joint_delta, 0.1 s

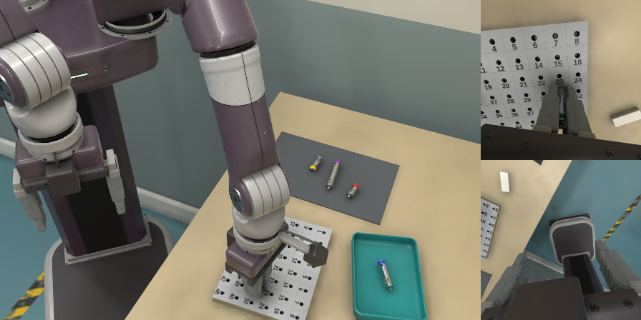R joints -35 22 35 79 0 44 35, 410 53 208, 0 0 -100, 0 -100 0, 94. L joints 12 53 27 75 0 25 -155, 486 283 31, 0 0 -100, 60 -80 0, 12. Torso joints 773. Camera 892 140 722, -69 20 -70, 29 96 -1

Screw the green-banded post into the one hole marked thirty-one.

L500502499498501502500526
